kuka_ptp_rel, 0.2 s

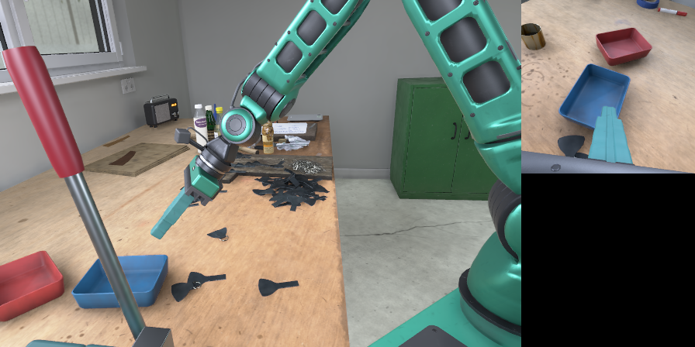R joints -34 24 -7 119 -30 1 147, 734 390 112, 22 65 -73, 95 -32 0, 0. Camera 85 515 460, 81 -47 -35, -52 -85 -5

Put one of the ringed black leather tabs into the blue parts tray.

PTP_REL {A1 1.92, A2 -1.55, A3 -0.34, A4 4.16, A5 -3.00, A6 0.32, A7 -5.53}
GRIP(40.0)
